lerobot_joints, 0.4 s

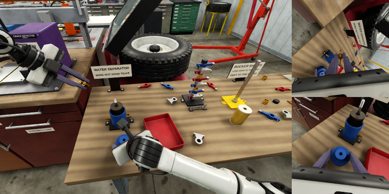R joints 46 3 -79 102 -158 72 40, 404 187 23, 42 50 -76, 77 -64 0, 72. L joints 81 86 -72 106 -80 62 100, 507 382 213, 51 -33 -80, 83 -5 56, 20. Torso joints 350. Base. Head 15 41. Camera 151 22 527, 72 20 -66, 26 -96 0
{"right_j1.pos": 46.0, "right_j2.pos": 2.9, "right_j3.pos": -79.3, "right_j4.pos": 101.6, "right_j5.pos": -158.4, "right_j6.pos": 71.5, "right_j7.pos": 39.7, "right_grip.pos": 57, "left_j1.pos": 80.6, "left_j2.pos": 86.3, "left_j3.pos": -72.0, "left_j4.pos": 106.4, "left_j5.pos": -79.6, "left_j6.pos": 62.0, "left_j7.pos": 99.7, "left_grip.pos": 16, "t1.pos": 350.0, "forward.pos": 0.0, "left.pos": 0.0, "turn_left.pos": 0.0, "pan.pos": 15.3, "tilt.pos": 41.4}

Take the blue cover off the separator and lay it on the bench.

{"right_j1.pos": 45.7, "right_j2.pos": 3.2, "right_j3.pos": -79.4, "right_j4.pos": 101.4, "right_j5.pos": -158.5, "right_j6.pos": 70.9, "right_j7.pos": 39.6, "right_grip.pos": 73, "left_j1.pos": 80.6, "left_j2.pos": 86.3, "left_j3.pos": -72.0, "left_j4.pos": 106.4, "left_j5.pos": -79.6, "left_j6.pos": 62.1, "left_j7.pos": 99.7, "left_grip.pos": 0, "t1.pos": 349.9, "forward.pos": -0.2, "left.pos": 0.0, "turn_left.pos": 0.0, "pan.pos": 15.2, "tilt.pos": 41.3}
